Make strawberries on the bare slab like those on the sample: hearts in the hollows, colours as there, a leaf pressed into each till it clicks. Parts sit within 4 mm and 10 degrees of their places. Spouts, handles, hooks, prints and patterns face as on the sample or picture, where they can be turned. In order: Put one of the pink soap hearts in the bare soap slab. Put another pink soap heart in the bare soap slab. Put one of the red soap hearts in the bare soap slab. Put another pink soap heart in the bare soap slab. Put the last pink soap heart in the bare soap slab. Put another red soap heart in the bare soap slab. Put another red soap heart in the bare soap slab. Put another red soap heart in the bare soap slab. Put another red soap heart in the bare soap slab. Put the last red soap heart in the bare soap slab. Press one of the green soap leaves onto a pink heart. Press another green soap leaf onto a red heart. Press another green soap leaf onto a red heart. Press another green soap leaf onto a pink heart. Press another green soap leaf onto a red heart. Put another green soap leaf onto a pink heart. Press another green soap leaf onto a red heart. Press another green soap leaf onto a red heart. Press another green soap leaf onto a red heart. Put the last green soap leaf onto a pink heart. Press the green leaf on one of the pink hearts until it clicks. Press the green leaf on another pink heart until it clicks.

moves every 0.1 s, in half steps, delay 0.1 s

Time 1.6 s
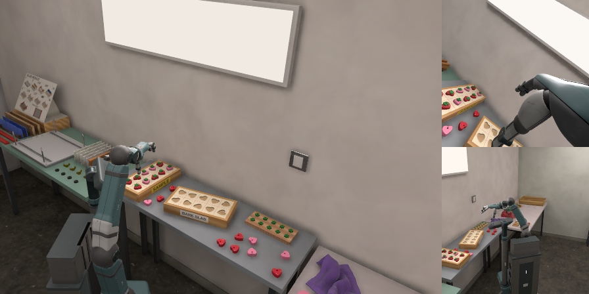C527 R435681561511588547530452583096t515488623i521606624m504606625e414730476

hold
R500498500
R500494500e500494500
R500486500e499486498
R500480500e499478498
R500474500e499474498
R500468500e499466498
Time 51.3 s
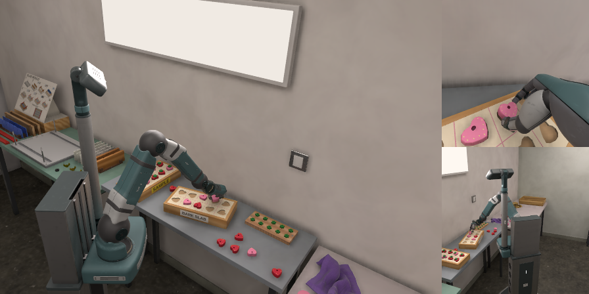C527 R514753600489590541596500527022t515521624i515570626m507545565e451642525

R502504499
R503508501498500501500
R503510501
R500512500
R499510498
R500508500
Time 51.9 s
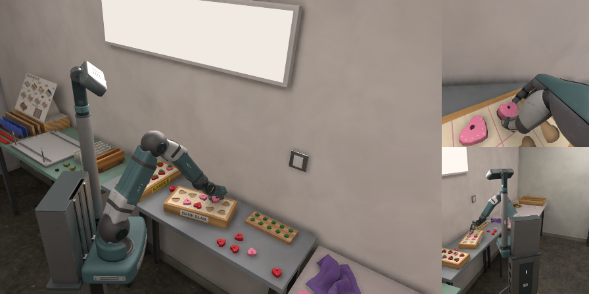C527 R514755600488591541596500527022t515521624i515570626m507545565e452643526

R500504500
R500502500
hold
hold
R500500500t500503499i501497499
Rt499500500i499500500
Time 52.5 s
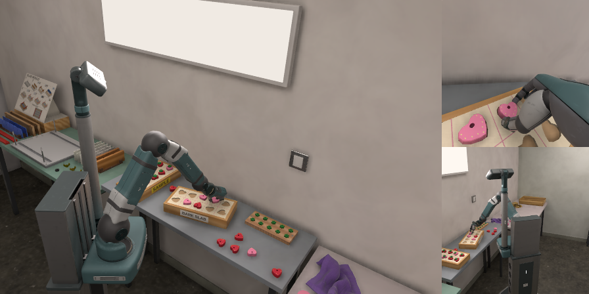C527 R514756600488591541596500527022t515521624i515570626m507545565e452643526

R500498500t500498500i500502500
R501494497t500496500i500504500
R507474486500502500500t500492500i500509500m500499502
R516456468502508499500t500493500i500508500m500499505
R533462431507520501500t500498500i500505500m500499507
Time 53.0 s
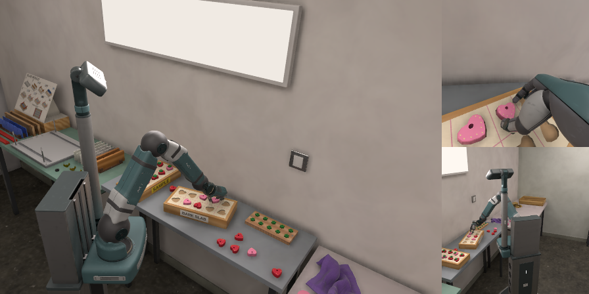C527 R515754599489591541596500527028t515516624i515575625m507544565e451642525

R553484397510532502500m500500506
R563504381510536502500m499500505
R565516376512538501500
R564518374513540498500
R564518374513540498500m500500501
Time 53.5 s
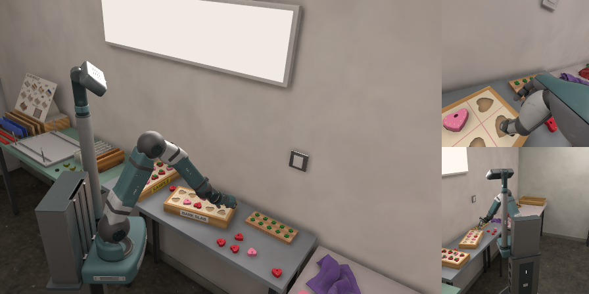C527 R528750574500587550600500500032t515514624i515580626m506543573e452638514

R566520373513540498500
R566520373512540497500
R563522372513540494500
R562526375514538493500
R556542385513534494500
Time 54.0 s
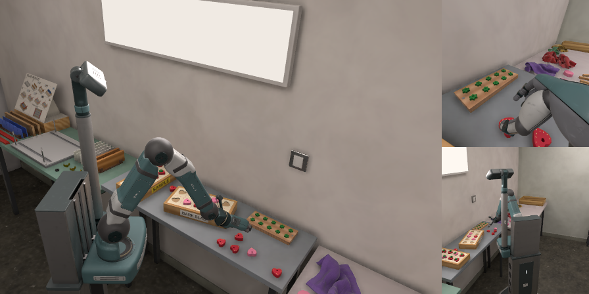C527 R543754546519581556595500468032t515514624i515580626m506543574e460641506

R547556404510528493500
R529556440506518495500
R511546472
R502526490
R500510496
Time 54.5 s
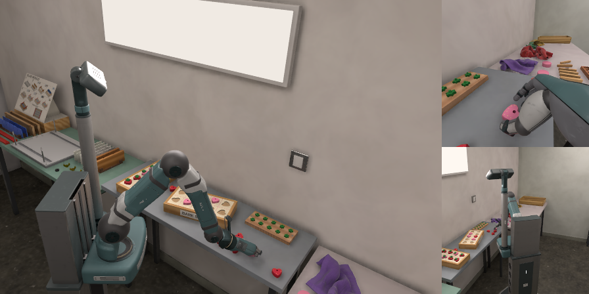C527 R555767524536574557584500446032t515514624i515580626m506543574e474650501

hold
hold
R500502500t500505500i500495500
hold
Ri500495500
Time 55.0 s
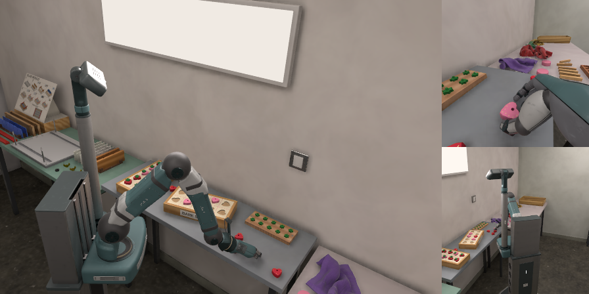C527 R555768524536574557584500446031t515515624i515579626m506543574e475651501

Rt500504500i500494500
Rt500504500i500494500
Ri500494500
Rt499500500i500498500
R503498501498498501500t500504499i501494499m500500499
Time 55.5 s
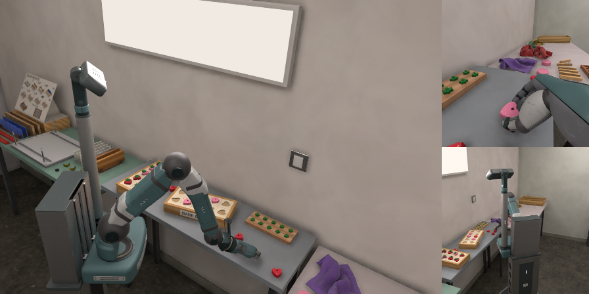C527 R555768524536574557584500446023t515520624i515572626m506543574e475651501

R504498503485488510500t500506499i501493498m500500497
R504498505470476516500t501508499i501492499
R507498505459466520500m500500497
R507498505454458520500i500493499m500500497
R506496508454452515500m500500497
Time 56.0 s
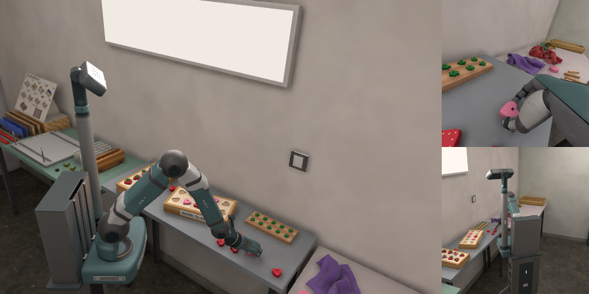C527 R555768524521587545592499460021t516521624i515571626m506543571e473649501

R504498509456450510500m500500497
R504500509458448505500
R503500510459446502500m500500497
R501500511461446497500
R498500510462444494500
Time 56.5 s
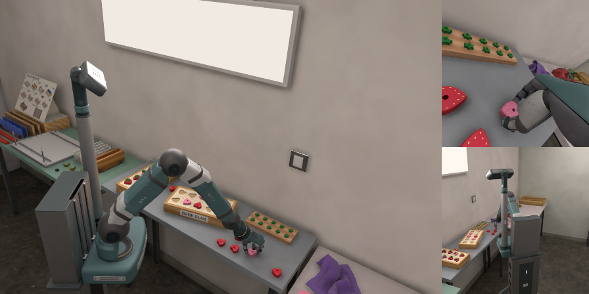C527 R556768525500600507599500511021t516521624i515570626m506543566e472648503

R495502509462444489500t499507499m500501498
R495502509464446486500
R495502507468452484500
R495498507474460483500
R490480511484476490500
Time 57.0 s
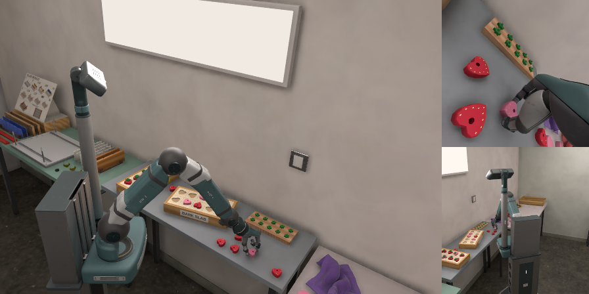C527 R555768526515596477583500555022t515521624i515570626m506544564e472648505

R484460521496488497500
R469452550501490502500
R449456580504484503500
R439462596504480503500
R437468599504480503500
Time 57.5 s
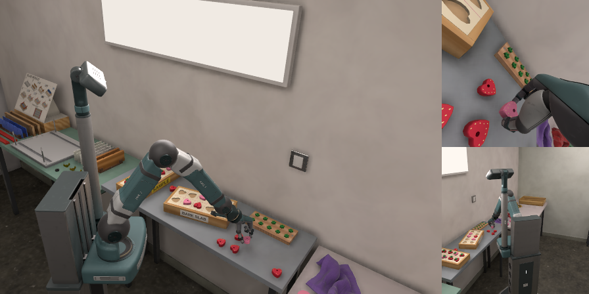C527 R547758538521595477574500568022t515521624i515570626m506544564e463643507

R436472602504480503500
R435474604502478504500
R435472604502478504500
R436474602504478503500
R440484597504480503500
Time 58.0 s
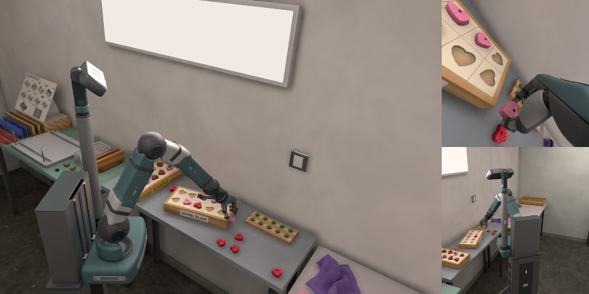C527 R531751564523596483559500581022t515521624i515570626m506544564e452638513

R446498586502484504500
R465514557502490504500
R483524528
R492518511502498499500
hold
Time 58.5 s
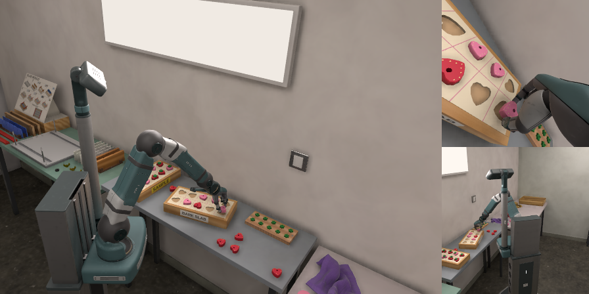C527 R521753579523596486551500586022t515521624i515570626m506544564e450639519

hold
hold
R501504502501502502500
R502508504502504504500
R501512502
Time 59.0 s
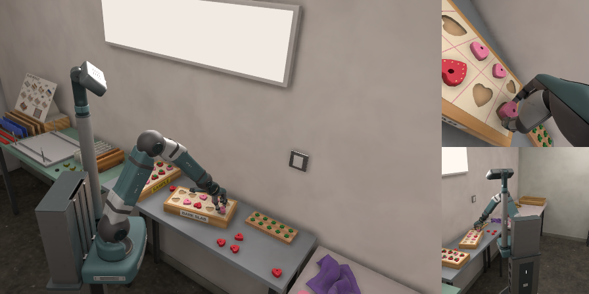C527 R521754580522597487551500586022t515521624i515570626m506544564e450639519

R500512500
R500510500
R500508500
hold
hold
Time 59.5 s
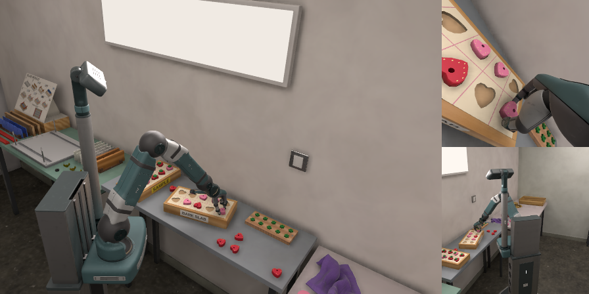C527 R521756580522597487552500586022t515521624i515570626m506544564e452641521

Rt501505499i501495499
R500500500t500502500i500498500
R500498500t500499500i500501500
R501494497t500497500i500503500
R506478490t500495500i500505500
R514466478499502498500t500492500i500509500m500499504
R533482449497504493500t500496500i500507500m500499507
R552510418493506490500i501504500m500499507
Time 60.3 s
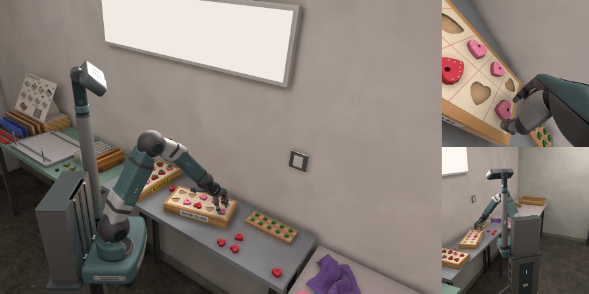C527 R522752578522597487552500585030t514516625i514576626m506544565e450639518

R561532404492508488500t501501500m500500506
R561544404492508488500
R554552414493508490500
R546554429494506492500m500500501
R529546455495502494500
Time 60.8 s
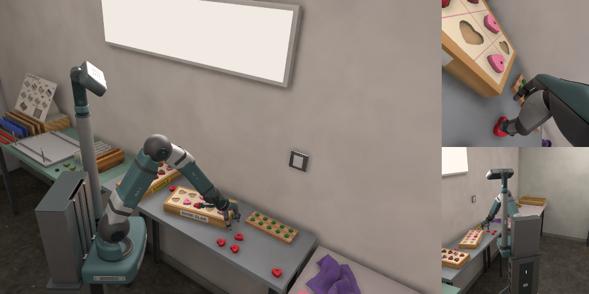C527 R537760556530593479558500582033t515514625i515580626m506543573e458642514

R512536479m500500501
R503520492
hold
hold
hold
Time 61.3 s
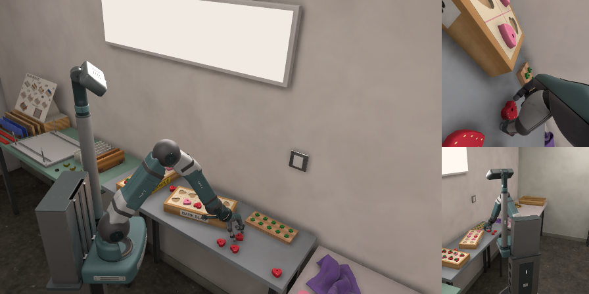C527 R541768550532592476559500581032t515514625i515580626m506543574e464646515

R500498500t500505500i500495500
hold
Rt500505500i500495500
Rt500504500i500494500
Rt500504500i500494500
R500500500t500504500i500494500
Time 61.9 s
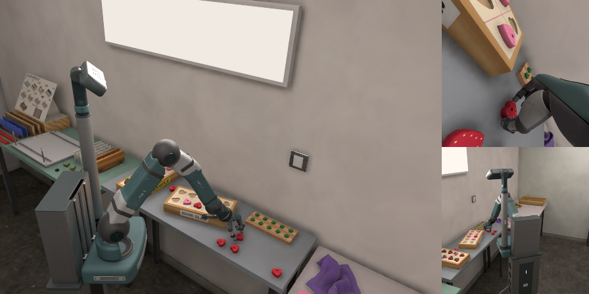C527 R541768550532592476559500581025t515519625i515574626m506543574e464645515

Rt500503499i500496499
R500502500503502501500t500507498i500493498m500500497
R503502501510516511500
R506502499517530521500t501509499i501492499m500500497
R508500498525542525500t501508499m500500497
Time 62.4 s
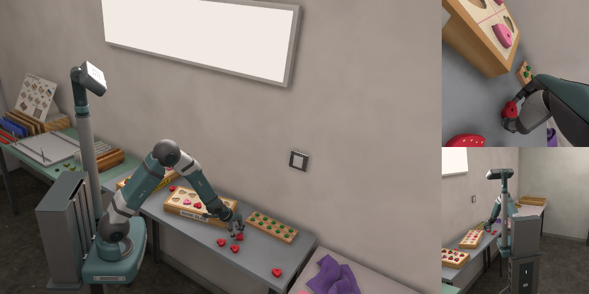C527 R541768550526594478565500576023t515520624i515572625m506543572e465646515

R507500497530550526500m500500497
R509502496531552523500
R508502494532554520500m500500497
R505502493535554517500
R505504491536554511500m500500497
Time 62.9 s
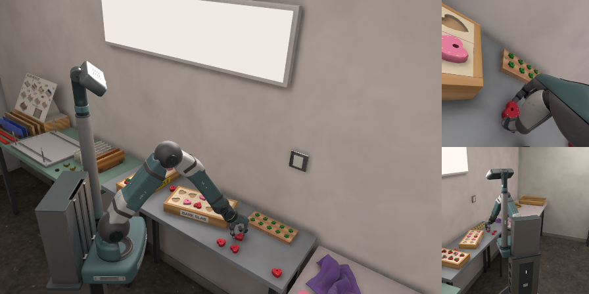C527 R542768550501600497590500544022t515520624i515572626m506543568e466646513

R503504492539554508500
R502504490540552505500
R500504491543550502500m500501499
R497506490546548498500
R497506490548546493500
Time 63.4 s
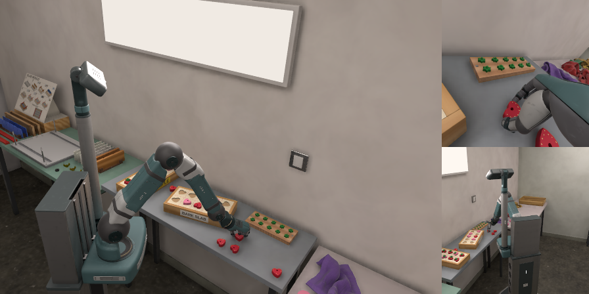C527 R542768550504593537600500492022t515520624i515571626m506544565e467647512

R496508491550542489500
R497508493547534487500
R495502494540526485500
R495476498524514491500
R490446507509502496500
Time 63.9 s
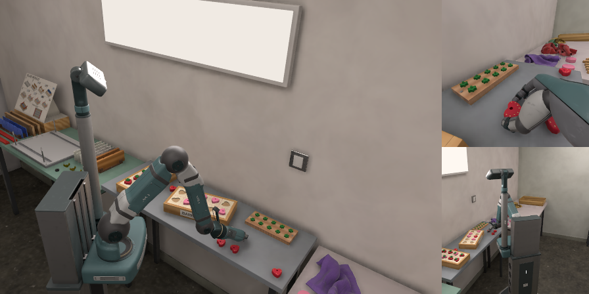C527 R542768549527570566592501461023t515520624i515571626m506544565e472651512

R468424531501492497500
R445420557500484500500
R426436577500478500500
R415456587498474501500
R412472593498472501500
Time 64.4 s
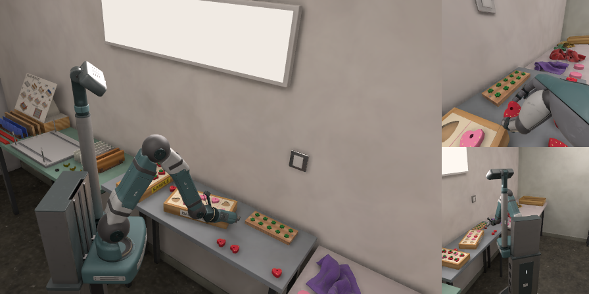C527 R529751561520568570596500472023t515520624i515571626m506544565e456640511

R411482596500470500500
R413498591500472500500
R423514581500474500500
R450530553500484500500
R475536527
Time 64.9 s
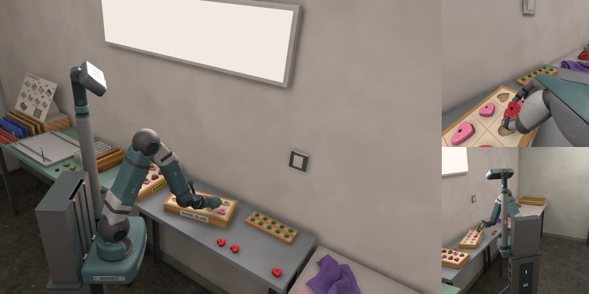C527 R510749581505569572600500494023t515520624i515571626m506544565e447637516

R492524511
R495508504500498500500
hold
hold
R501504497t502507499
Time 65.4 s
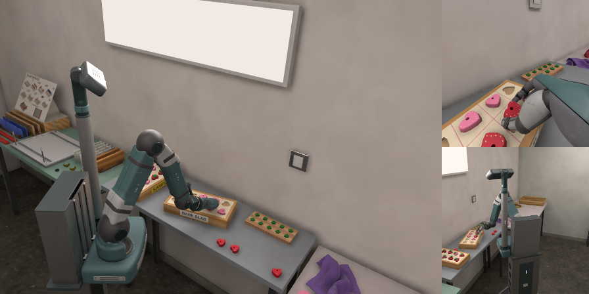C527 R506753585502569572600500497023t515520624i515571626m506544565e449639520

R502506495
R501508497
R502510499
R500508500
R499506498
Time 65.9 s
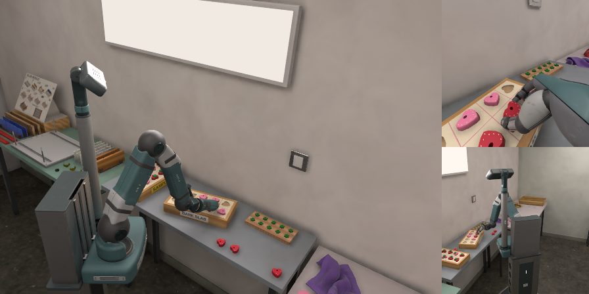C527 R507755584502569572600500497023t516520624i515571626m506544565e451640521

hold
hold
hold
Rt500504499i500496499
R502498499t499500500i500499500
Rt500498500i500502500
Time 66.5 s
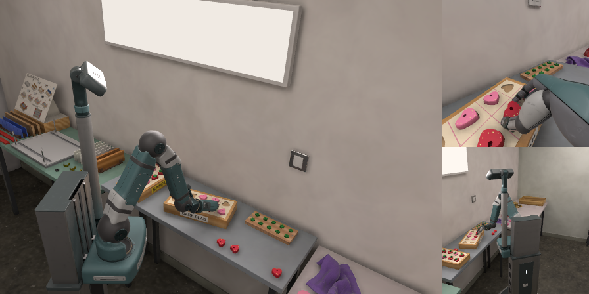C527 R506756584502569572600500497023t516520624i515571626m506544565e451641522

R500494500500500500500t500496500i500504500
R496472506496496500500t500493500i500509500m500500502
R489454514487490500500m500499505
R473456533472476498500t499498500i500504500m500499507
R459470553461460497500m500500506
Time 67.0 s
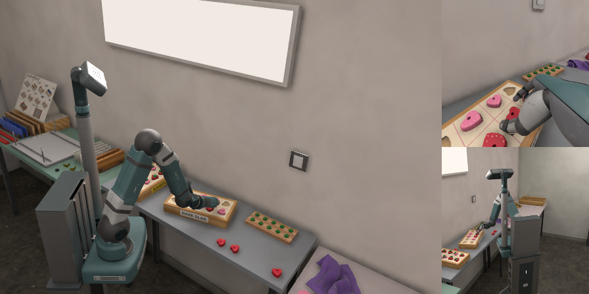C527 R506751585500572569600500501033t516514624i515579626m506544567e447638518

R447484565457452494500m500500505
R442492570460448490500
R439498571464444486500
R434502576468442484500
R429502578472442483500
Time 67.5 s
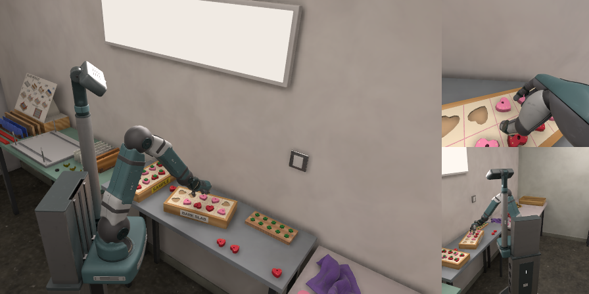C527 R494747598485591539593499538033t515514624i515580626m506543574e439636519

R427502579475442481500
R424504578479440479500
R421506580483440477500
R418508579486440476500
R418512579488440475500
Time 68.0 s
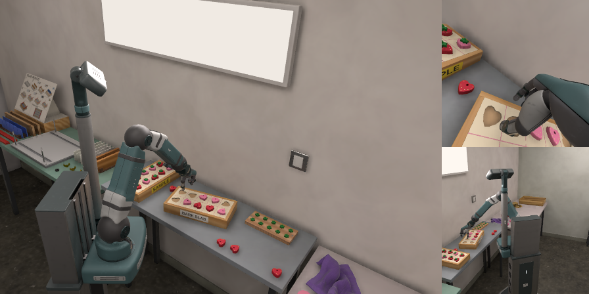C527 R474749619492600505555500584033t515514624i515580626m506543574e436639529

R417518577492440473500
R418530575494442474500
R434554561498454477500
R452576543501468484500
R473572522500484491500
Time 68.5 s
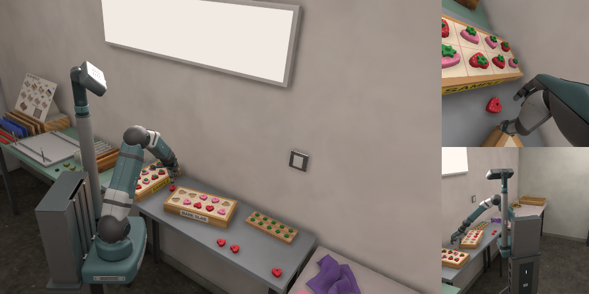C527 R455756637515599499506501600033t515514624i515580626m506543574e432647543

R487554506501494497500
R497528499
hold
hold
hold
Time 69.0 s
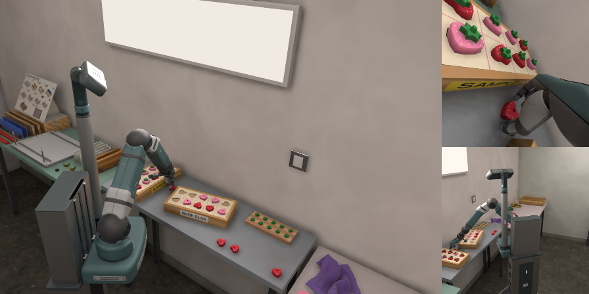C527 R452768640519598500498500600033t515514624i515580626m506543574e432653551

R499500498501502502500t500505500i500495499
R497500499501504502500
Ri500495500
R500498500t500504500i500496500
Rt500504500i500496500
Ri500495500
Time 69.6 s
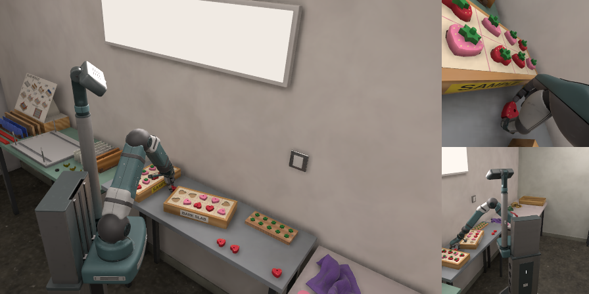C527 R452768640518598500499500600024t515519624i515574625m506543574e432653550

R500500500500500500500t499500500i500499500
R499496498t500504499i500496499m500500499
R499476498t501506499i501494499m500500497
R503450496t501507499i501493499
R510422484500502500500m500500497
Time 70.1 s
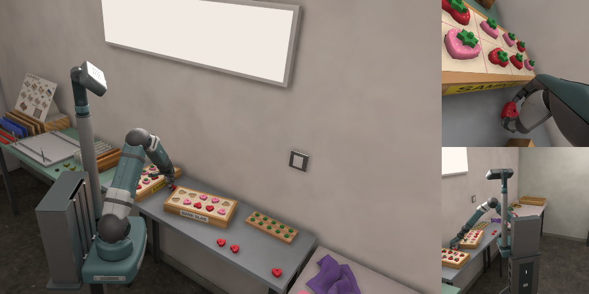C527 R452764640518598501499500600022t515521624i515572625m506543572e432652549

R522410467500506500500m500500497
R540430441500510500500m500500497
R554462419498514501500m500500497
R560490416497514499500
R553508426499514498500m500500497
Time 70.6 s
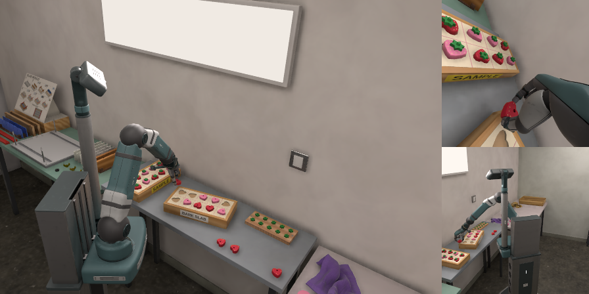C527 R459748628518598499506500600022t516521624i516572625m506543568e431641534

R537520451500510500500
R519524475
R509518491m500501498
hold
hold
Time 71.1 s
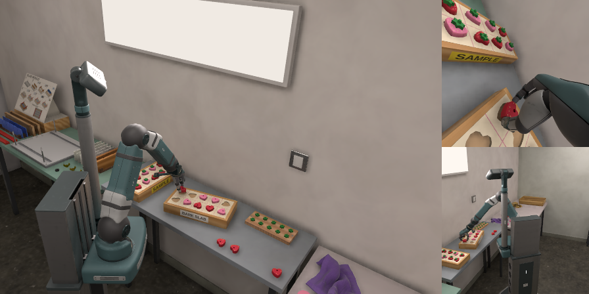C527 R467752617519598498514500599022t516521624i516572625m506544565e434639530

R502498499500500500500
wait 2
R500506500499498498500
R499510503
R499514503
R500514500
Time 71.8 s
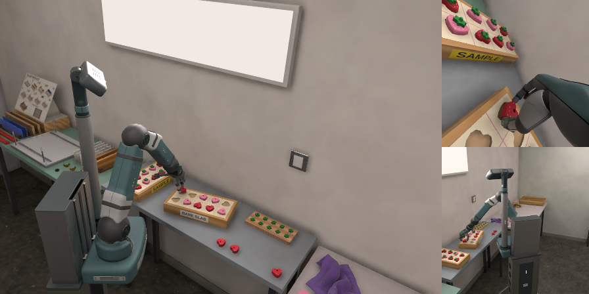C527 R468753617519598497513500599023t516521624i516572625m506544564e434640531

R499512498
R500508500
R500506500
R500502500
hold
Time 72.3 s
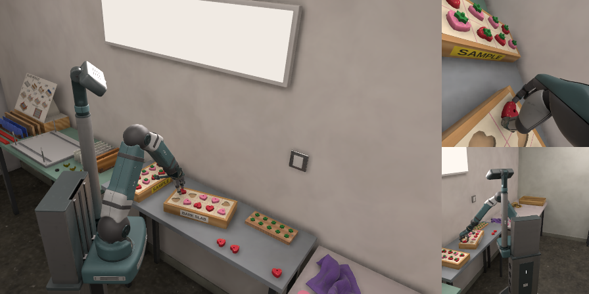C527 R467756618519598498513500599023t516521624i516572625m506544564e435641533

hold
Rt500503500i500497500
R499498498t500501500i501500500
Rt500498500i500502500
R502494499t500497500i500503500
R505470493499500498500
R513448481i500502500m500500501
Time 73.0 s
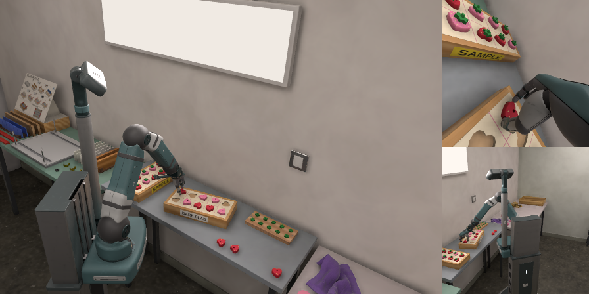C527 R468755617519598497513500599026t515518624i516574625m506544564e434640532

R536450445498502492500m500499505
R559468410497502488500m500500506
R573490392493504486500m500500506
R575504389493506486500m500500506
R577514388492508484500
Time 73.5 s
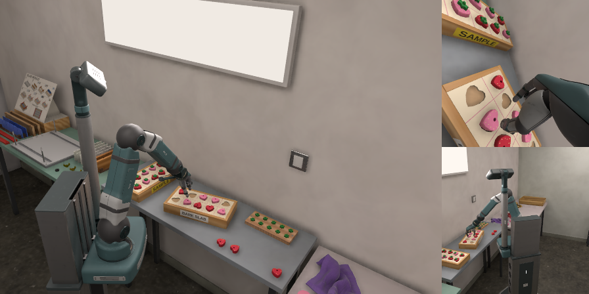C527 R480746598528596494515502599028t515517624i516576625m506544570e433634518

R578516385492508484500
R580516384492510484500
R580516384491512482500
R580518384491512482500
R580520384491512480500
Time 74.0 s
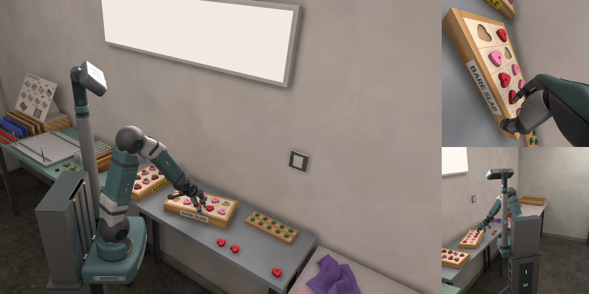C527 R498750572539591486523505597028t515517624i516576625m506544574e435632509

R579524382488512479500
R576532386488512479500
R566550402489510481500
R551568420490508485500
R532566451495504489500
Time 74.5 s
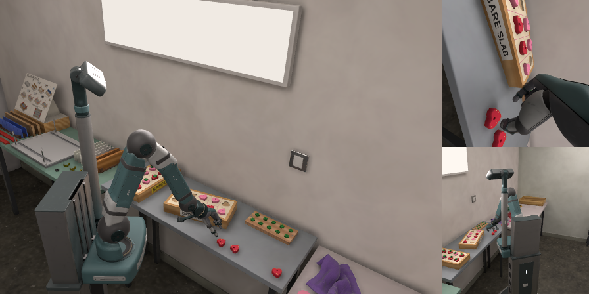C527 R518759542553581474534508594028t515517624i516576625m506544574e445634507

R514550478497502495500
R503526492
hold
hold
R502500499
Rt500505500i500495500
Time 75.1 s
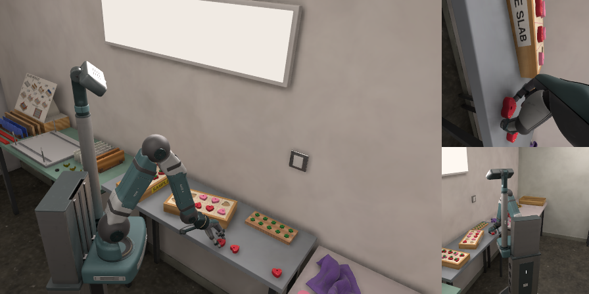C527 R521768538555578471536509593028t515517624i516576625m506544574e456640511

hold
R501502502t500505500i500495500
Rt499500500i500499500
R500500500t500504499i500496499
Rt500507499i500493499m500500497
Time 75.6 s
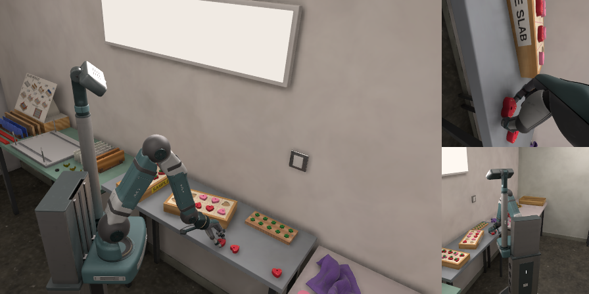C527 R521768538555578471536509593023t515520625i516572626m506544574e456640511

Rt501507499
Rt501507499m500500497
R502500499501502502500i501493499m500500497
R504500500506512513500m500500497
R506498499514526524500t500507499m500500497
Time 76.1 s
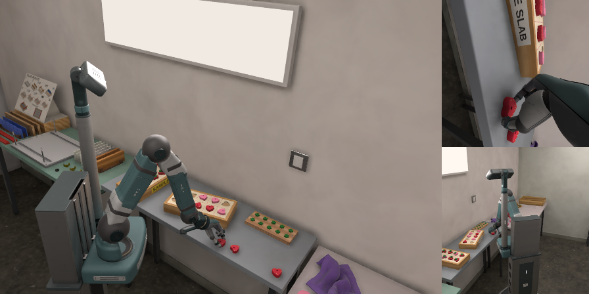C527 R521768538554579471537509592021t515521624i515571626m506544570e456640511

R506498499520538533500
R505500497523544533500m500500497
R505500497524546531500
R505500497526550527500
R506500495526552523500
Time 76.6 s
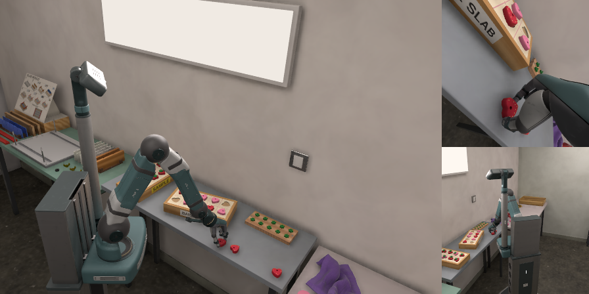C527 R521768538519595475566506575021t514521624i515571626m507544566e455639509

R505500493527552520500
R503500492529552515500
R501500493530552512500
R501502493531552509500
R499502494533552509500
